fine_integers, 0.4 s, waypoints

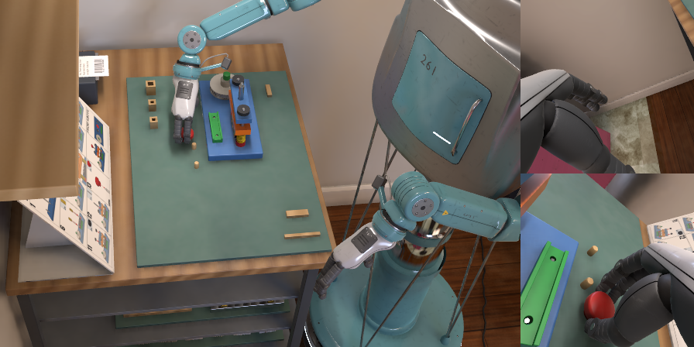R 416 -438 813, 3 2 -100, 69 72 3, 29, tips 15 25 124, 24 68 125, 6 68 125. L 390 124 921, 0 0 -100, -100 0 0, 96, tips 15 12 123, 21 -106 124, 4 -106 125. Base. Camera 1028 626 2105, -41 -51 -76, -83 55 8
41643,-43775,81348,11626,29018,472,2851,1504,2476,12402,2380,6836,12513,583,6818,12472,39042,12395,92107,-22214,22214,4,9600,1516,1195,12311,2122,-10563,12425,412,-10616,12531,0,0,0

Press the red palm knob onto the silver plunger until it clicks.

41643,-43775,86348,11643,28991,446,1351,1903,5871,11059,2177,4927,11914,535,5025,11787,39056,12427,92201,-22215,22214,2,9600,1514,1193,12311,2122,-10561,12426,412,-10615,12531,-45,-47,-3
